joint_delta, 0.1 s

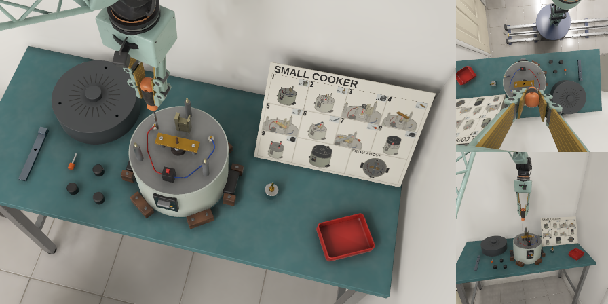R joints 28 31 90 0 60 165, 730 -372 1168, -2 1 -100, 22 97 1, 32. Torso joints 146. Base. Camera 168 -679 2141, 43 10 -90, 24 -97 0

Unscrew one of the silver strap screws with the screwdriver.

R500500500499500501469 B500500500
